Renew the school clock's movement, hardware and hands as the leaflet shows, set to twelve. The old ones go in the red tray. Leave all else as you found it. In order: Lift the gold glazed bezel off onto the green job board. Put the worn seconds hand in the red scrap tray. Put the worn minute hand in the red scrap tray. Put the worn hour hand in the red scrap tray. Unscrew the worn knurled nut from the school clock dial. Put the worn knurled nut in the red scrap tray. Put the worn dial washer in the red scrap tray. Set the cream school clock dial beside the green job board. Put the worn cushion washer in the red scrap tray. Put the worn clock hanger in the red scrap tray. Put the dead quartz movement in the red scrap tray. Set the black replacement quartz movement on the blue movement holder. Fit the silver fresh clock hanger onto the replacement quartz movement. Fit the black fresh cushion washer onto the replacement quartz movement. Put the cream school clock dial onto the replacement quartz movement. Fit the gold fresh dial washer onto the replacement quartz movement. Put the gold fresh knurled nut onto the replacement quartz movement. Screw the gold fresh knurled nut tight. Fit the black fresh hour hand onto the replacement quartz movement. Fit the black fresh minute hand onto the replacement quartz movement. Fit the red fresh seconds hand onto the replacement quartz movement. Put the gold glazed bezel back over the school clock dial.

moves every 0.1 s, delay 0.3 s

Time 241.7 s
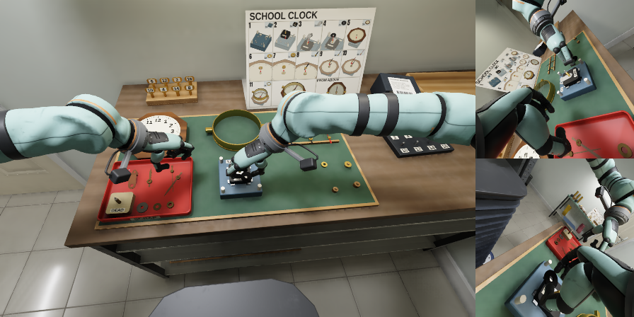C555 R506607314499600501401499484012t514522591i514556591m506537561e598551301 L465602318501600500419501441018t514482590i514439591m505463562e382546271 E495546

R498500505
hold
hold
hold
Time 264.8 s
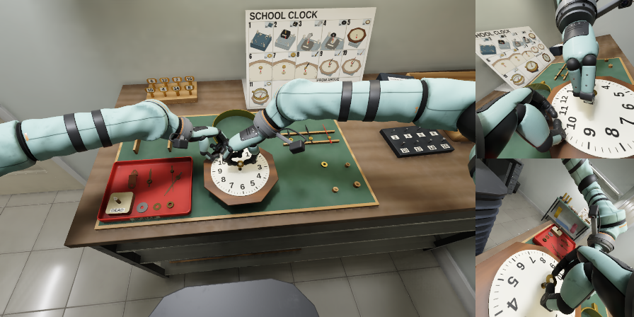C555 R502607322493599489401492490008t513522590i515549592m505537557e593547304 L490613332539587469437501423000t515469590i516452591m505463562e399560286 E495546

R500504499
R500503499
R500502499
R500501499
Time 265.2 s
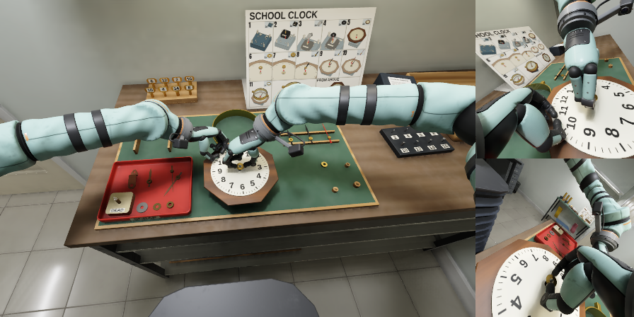C555 R502610321493599489401492490008t513522590i515549592m505537557e593549304 L490613332539587469437501423000t515469590i516452591m505463562e399560286 E495546

R500502499
R500502499
hold
R500499499
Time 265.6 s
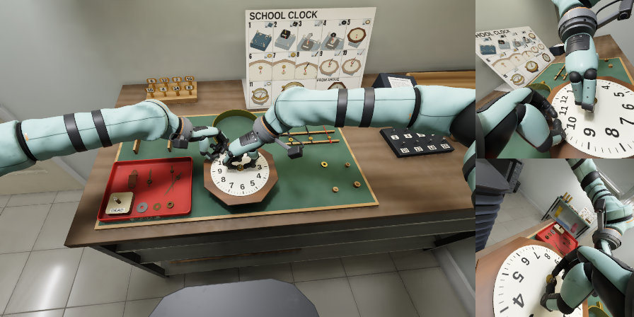C555 R502612321493599489401492490008t513522590i515549592m505537557e592550304 L490613332539587469437501423000t515469590i516452591m505463562e399560286 E495546

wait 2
R500499499500499500500i500498499
Rt500501500i500499500
Rt500499500i500501500
R500497499500501500500t500498500i500502500
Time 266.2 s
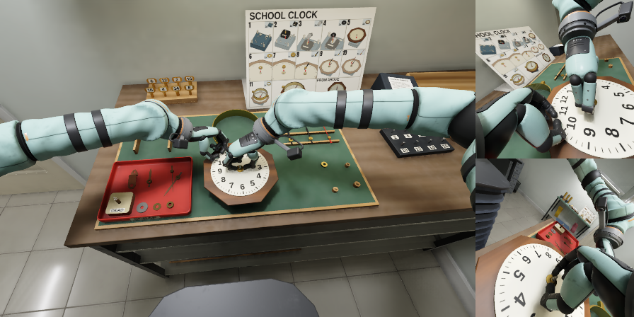C555 R502613322493599489401492490008t513522590i515549592m505537557e592551304 L490613332539587469437501423000t515469590i516452591m505463562e399560286 E495546

R500490499t500496501i500503500e499491501
R502483499t500499500i500501500e501487500
R514483501501499500500t500495500i499509499m500500503
R528487505502498499500m500499504
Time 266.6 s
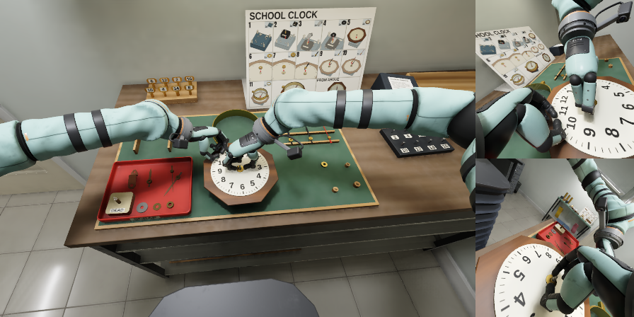C555 R502612322493599489401492490009t513522590i515550593m505537557e592551304 L490613332539587469437501423000t515469590i516452591m505463562e399560286 E495546

R540492507502496499500t500498500m500500504
R548496509502496499500t501502500m500500503
R551499510502496498500
R551501510503495498500
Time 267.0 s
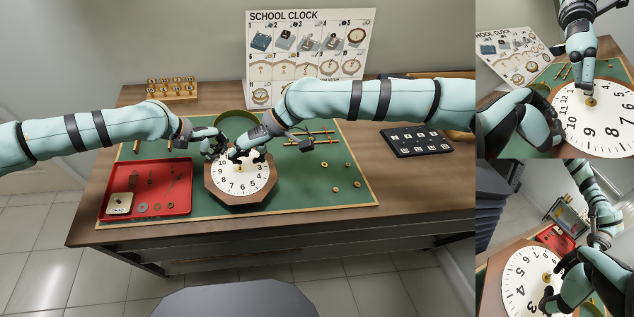C555 R508606323494599491401493489018t513517590i514557592m505537559e597546301 L490613332539587469437501423000t515469590i516452591m505463562e399560286 E495546

R550504509503496498500e519498483
R550507509502496498500e516499485
R549511510502496498500e512503488
R548515510502497499500e510506489
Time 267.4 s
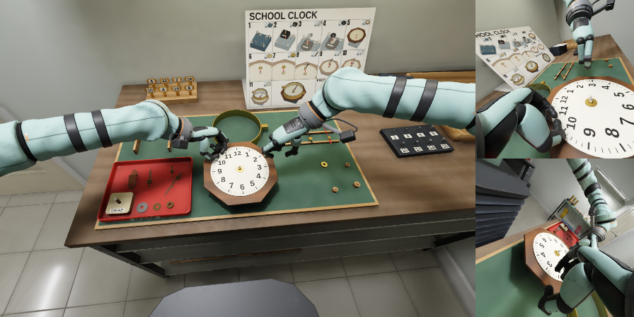C555 R530606328496600495402495482017t514519590i514560592m505537562e609546292 L490613332539587469437501423000t514469590i516452591m505463562e399560286 E495546

R546516509502497499500
R541516507502497498500
R527516504 Lt501500500
R514514502
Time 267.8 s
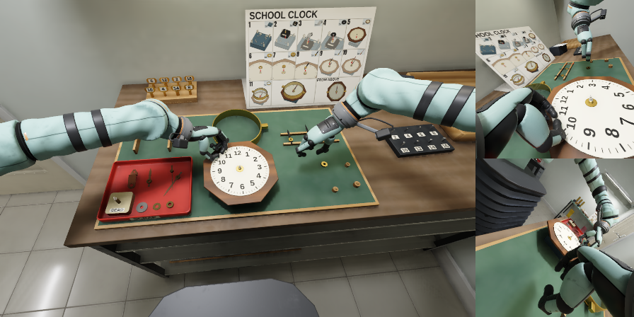C555 R552611332497600498403497476017t514519590i514560592m505537562e616546285 L490613332539587469437501423000t514469590i516452591m505463562e399560286 E495546

R505508501
hold
hold
Lt500498499i500502499m500500499
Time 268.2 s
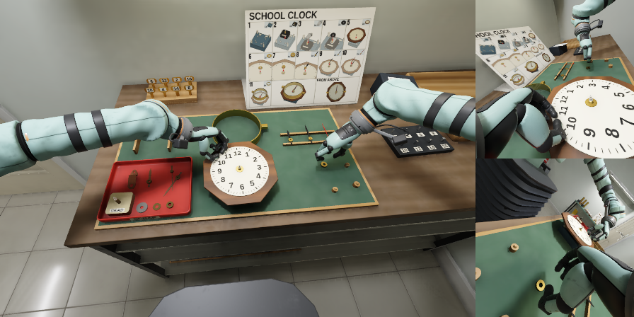C555 R565619335499600499404498474017t514519590i514560592m505537562e618550283 L490613332539587469437501423000t515469590i516452591m505463562e399560286 E495546

Lm500500497
R500499499500499500500 Lt499500501i500500501m500500501
Lm500500501
hold
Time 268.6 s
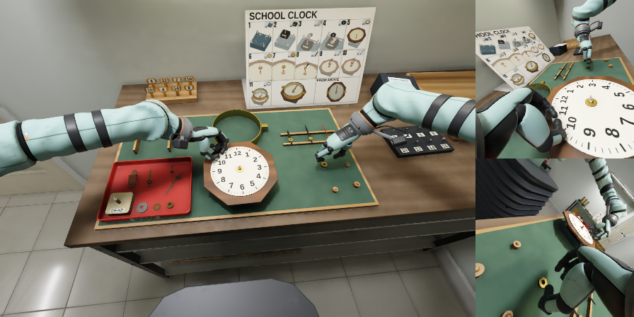C555 R565620335499600499404499474017t514519590i514560592m505537562e618550283 L490613332539587469437501423000t515469590i516452591m505463562e399560286 E495546

R498503498
R496508499 Lt500501501
R497510499
R498510499 Lt500502501
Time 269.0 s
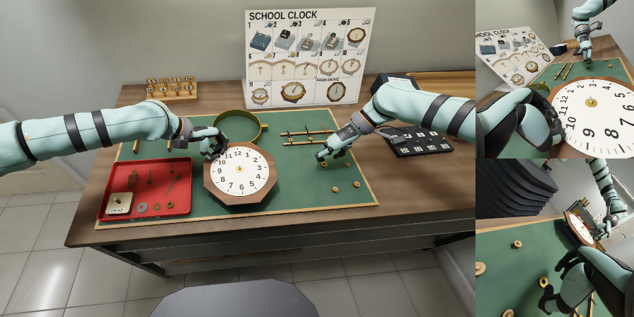C555 R566620335499600499404499473017t514519590i514560592m505537562e617551284 L490613332539587469437501423000t515468590i516452592m505463562e399560286 E495546

R498509499
R499508499
hold
Li499499500
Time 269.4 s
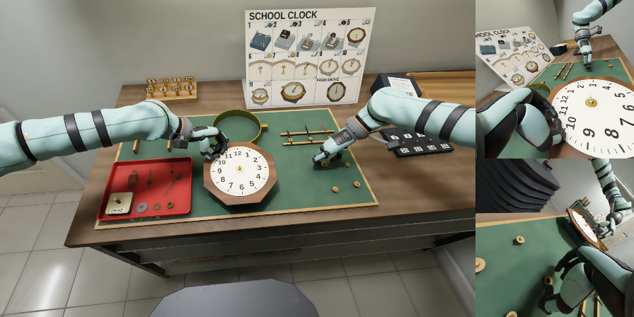C555 R565625335499600499404499473017t514519590i514560592m505537562e617554284 L490613332539587469437501423000t515468590i516452592m505463562e399560286 E495546

R499498499t500502500i500498500
Rt500505500i500495500 Lt499502501
hold
Ri500495500
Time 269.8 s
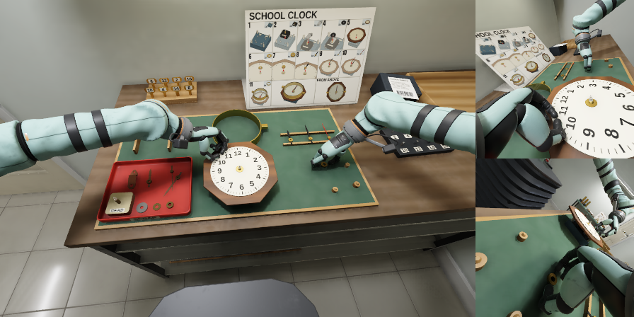C555 R565627335499600499404499473017t514519590i514560592m505537562e616555285 L490613332539587469437501423000t515469590i515452592m505463562e399560286 E495546

Ri500495500
Rt500501500i500495500 Lt499502500
Rt500502500i500495500
Rt500503500 Li500500499
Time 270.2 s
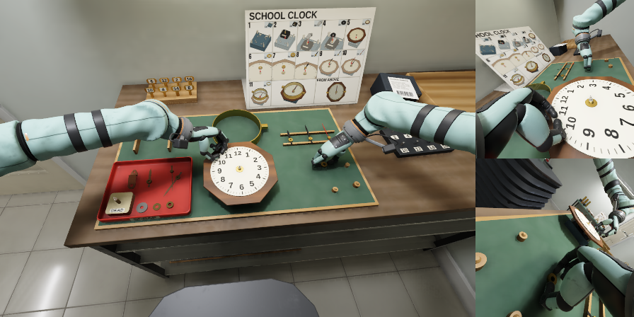C555 R564627335499600499404499473010t514523590i514555592m505537562e616555285 L490613332539587469437501423000t515469591i515452592m505463562e399560286 E495546

Rt500500499i500498499
Rt501502498i501497497m500500499 Lt499501501i500501500
Rt501504498i501495497m500500497
Rt500503499i500497498 Li500500501
Rt500503499i501496498m500500497
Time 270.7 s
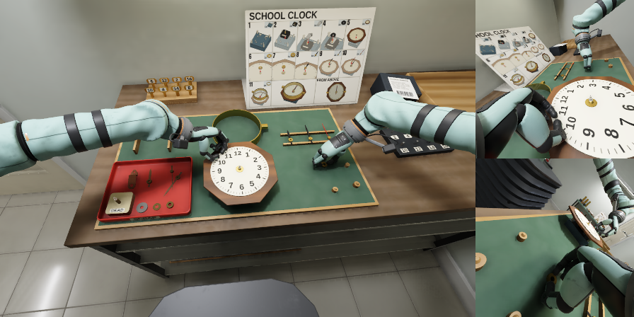C555 R564627335499600499404499473007t514525591i515551592m505537562e616555285 L490613332539587469437501423000t515470590i515452591m505463562e399560286 E495546

R499497499t500504499i501495498m500500497 Lt499500501
R499494499i501494498
R500491499t500505498m500500497
R500490499
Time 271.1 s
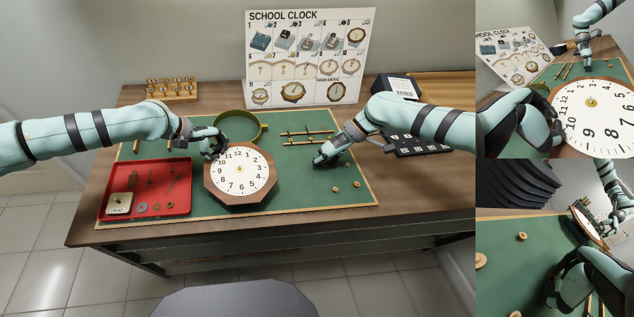C555 R564627335499600499404499473006t515525590i515551591m505537559e616555285 L490613332539587469437501423000t514470590i515452592m505463562e399560286 E495546

R499489499
R499488499m500500498
R500491499
hold
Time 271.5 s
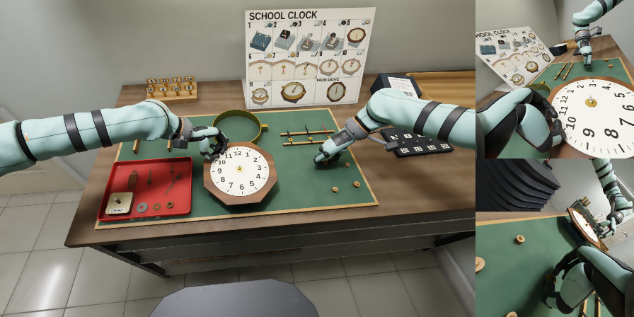C555 R565624335499600499404499473006t514525591i515550592m506537555e617554284 L490613332539587469437501423000t514469591i515452592m505463562e399560286 E495546

Rm500501499
hold
hold
R499498499 Lt500500501
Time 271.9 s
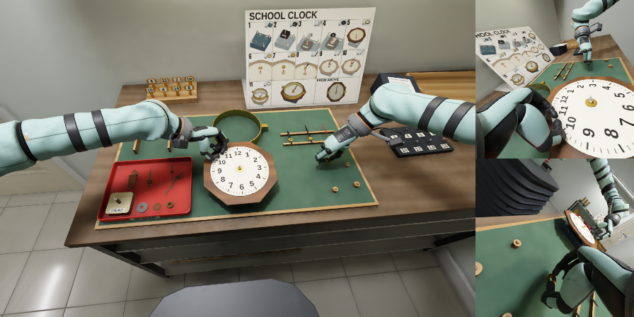C555 R565621335499600499404499473007t514525591i515550592m506538553e617552284 L490613332539587469437501423000t514469591i515452592m505463562e399560286 E495546

hold
R498498499
Lt499500500
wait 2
R494498498e497497504
R487497497t501504498i501495498
R481496495i501496498
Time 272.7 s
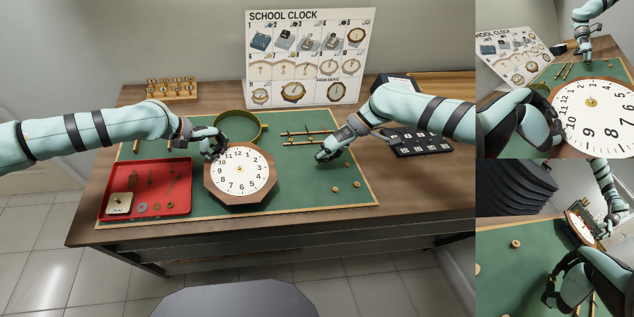C555 R564621335499600499404499473007t514525591i515550592m506538553e617552284 L490613332539587469437501423000t515469591i515452592m505463562e399560286 E495546

R476495494m500500501
R474495494t500503498
R475496494
R480496495t500503499m500499501
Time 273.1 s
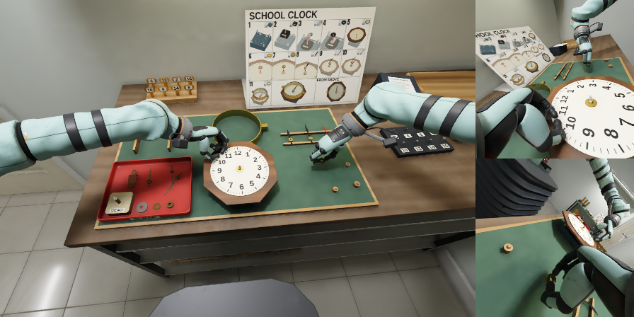C555 R559620334499600499404499473007t515525591i515550592m506538553e616551285 L490613332539587469437501423000t514469590i515452592m505463562e399560286 E495546

R485497496i500497499m500499502
R492498497
R497498498
hold
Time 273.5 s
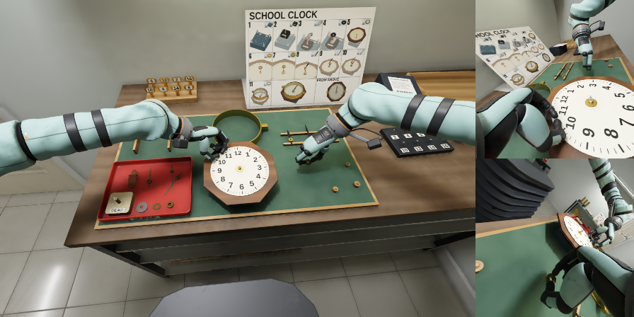C555 R549619332499600499404499473007t515525591i515550592m505538554e614551288 L490613332539587469437501423000t514469590i515452592m505463562e399560286 E495546

hold
hold
hold
R500499500
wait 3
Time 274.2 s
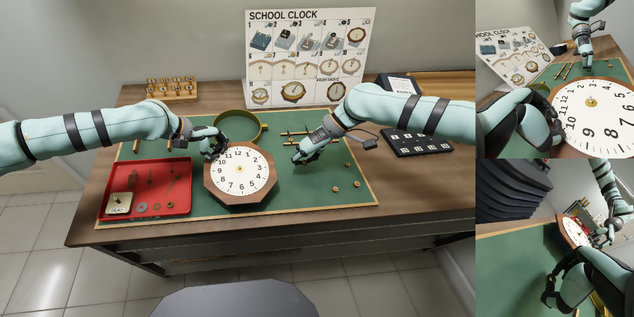C555 R547619332499600499404499473006t515525591i515550592m505537556e613551288 L490613332539587469437501423000t514469590i515452592m505463562e399560286 E495546

R494492497
R487484496
R478475495 Lt500500501
R470471493e490485510
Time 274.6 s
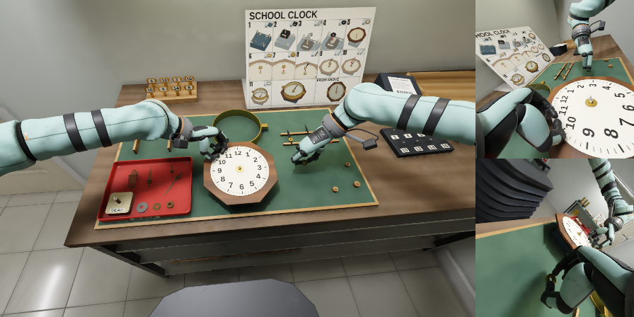C555 R547619332499600499404499473006t515525591i515550592m505537556e613551288 L490613332539587469437501423000t514469590i515452592m505463562e399560286 E495546

R461475491
R454482489500500500500
R450490489
R449496488 Lt500501500
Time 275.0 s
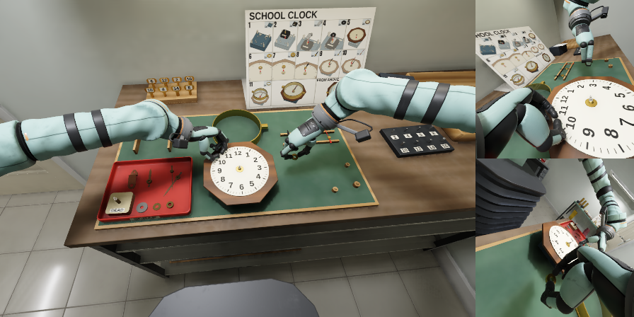C555 R536609329499600500404499473006t515525591i515550592m505537556e611547291 L490613332539587469437501423000t515469591i515452592m505463562e399560286 E495546

R452499488e469500520
R457499490 Lt499501500
R469501492
R481504495
